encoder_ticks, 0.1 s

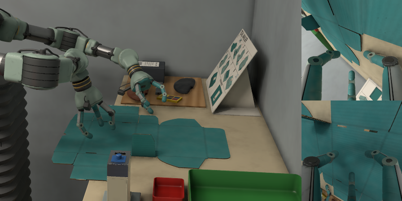R joints 90 25 -101 114 -145 93 88, 507 -60 59, 36 4 -93, -87 37 -32, 74, tips 0 -45 147, 39 22 147, -39 23 146. L joints 64 46 -73 72 -75 44 111, 671 219 48, 49 -67 -56, -28 49 -83, 66, tips 0 41 147, 35 -20 146, -36 -21 146. Torso joints 315. Base. Camera 723 -1578 707, -3 94 -34, 100 5 3
3073,2328,894,3344,404,3110,3046,74,0,-45,147,39,22,147,-39,23,146,2777,2577,1218,2867,1192,2551,3313,66,0,41,147,35,-20,146,-36,-21,146,315,0,0,2048

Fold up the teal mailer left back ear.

3071,2282,849,3349,365,3125,3035,76,0,-46,147,40,23,147,-39,23,146,2775,2576,1217,2868,1191,2548,3316,66,0,41,147,35,-20,146,-36,-21,146,315,0,0,2048
